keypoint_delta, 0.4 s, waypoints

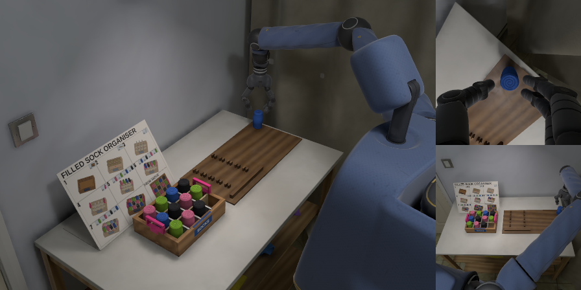R 186 1063 1881, 0 100 -1, 100 0 2, 55, tips 0 -39 177, 15 38 178, -15 37 178. Base. Camera 1960, 0 56 83, 100 0 0

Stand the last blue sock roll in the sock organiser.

R500522500510500499490500501t500505500i500495500m500497500 B500500500
